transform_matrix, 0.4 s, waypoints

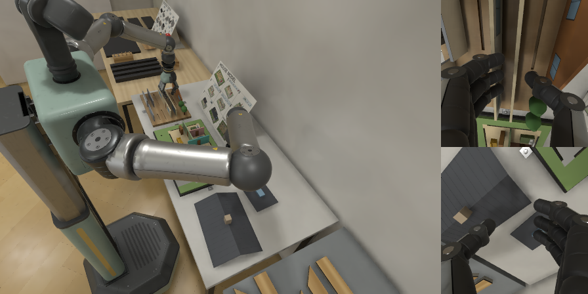R 462 -260 160, 0 0 -100, 75 66 0, 49, tips 0 -34 145, 23 32 146, 0 33 147, -23 33 147. L 542 479 77, -7 1 -100, 99 -14 -7, 26, tips 0 23 145, 23 -21 147, 0 -21 147, -23 -21 147. Base. Camera 45 -717 995, 42 54 -73, 83 -55 7
right matrix: -0.662 0.749 0.000 0.462 0.749 0.662 0.004 -0.260 0.003 0.002 -1.000 0.160; gripper: 0.049; thumb: 0.000 -0.034 0.145; index: 0.023 0.032 0.146; middle: 0.000 0.033 0.147; ring: -0.023 0.033 0.147
left matrix: 0.140 0.987 -0.074 0.542 0.990 -0.140 0.007 0.479 -0.004 -0.074 -0.997 0.077; gripper: 0.026; thumb: 0.000 0.023 0.145; index: 0.023 -0.021 0.147; middle: 0.000 -0.021 0.147; ring: -0.023 -0.021 0.147
base: 0.000 0.000 0.000

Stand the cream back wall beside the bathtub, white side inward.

right matrix: -0.662 0.749 0.000 0.462 0.749 0.662 0.004 -0.260 0.004 0.003 -1.000 0.161; ring: -0.023 0.033 0.146
left matrix: 0.140 0.987 -0.074 0.542 0.990 -0.140 0.006 0.477 -0.004 -0.074 -0.997 0.077; gripper: 0.027; thumb: 0.000 0.024 0.145; index: 0.023 -0.022 0.146; middle: 0.000 -0.021 0.146; ring: -0.023 -0.022 0.146
